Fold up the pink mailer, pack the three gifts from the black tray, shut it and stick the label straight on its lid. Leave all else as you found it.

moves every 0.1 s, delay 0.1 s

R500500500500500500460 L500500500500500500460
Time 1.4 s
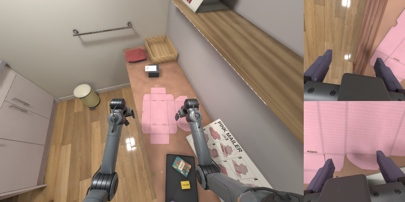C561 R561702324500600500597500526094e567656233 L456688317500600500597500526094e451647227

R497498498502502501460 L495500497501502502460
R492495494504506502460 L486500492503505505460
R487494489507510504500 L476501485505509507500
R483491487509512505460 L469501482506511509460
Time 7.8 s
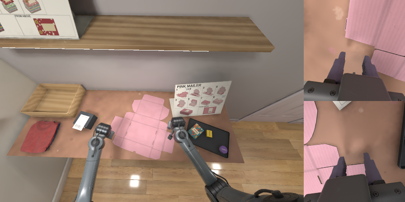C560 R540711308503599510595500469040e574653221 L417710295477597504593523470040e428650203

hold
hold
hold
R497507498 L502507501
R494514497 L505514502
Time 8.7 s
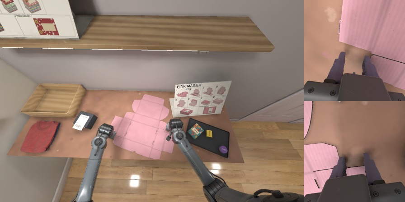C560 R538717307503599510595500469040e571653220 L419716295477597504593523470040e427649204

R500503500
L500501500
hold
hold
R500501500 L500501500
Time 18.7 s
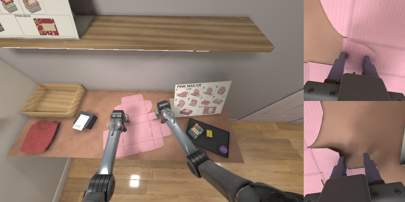C560 R517712339498599513598500521039e555648250 L444716324497599513598500521039e446644228

R490487497
R488488497
R486489497
R483490496
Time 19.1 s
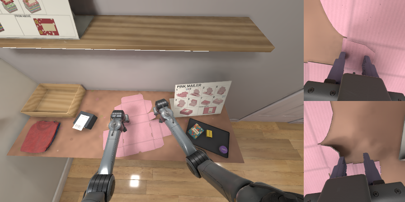C560 R513707339498599513598500520039e555648250 L444716324497599513598500521039e446644228

R481493495
R481496495
R482496496
R482499496
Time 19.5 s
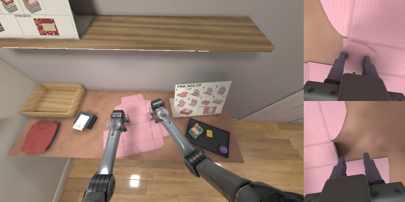C560 R505703337497599513598500520040e553647251 L444716324497599513598500521039e446644228

R482502496
R481504496
R480505495
R480510495
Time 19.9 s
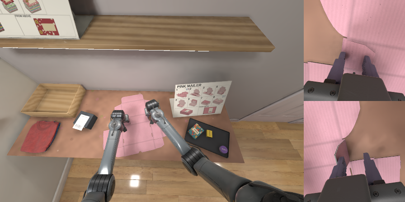C560 R497704335497599513598500520040e549646252 L444716324497599513598500521039e446644228

R480514495
R482517496
R486518496 L500501498
R491516497 L497490496501500500500
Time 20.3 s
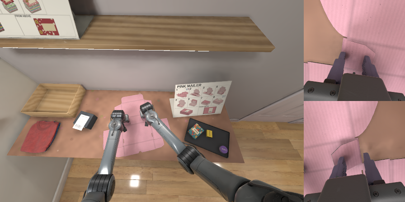C560 R488711333497599513598500520040e544644254 L444716324497599514598500521039e446644228

R494513498 L493477494
R496509499 L488464492502500501500
R500502500 L485457488
R505489499501500500500 L482465475501500500500
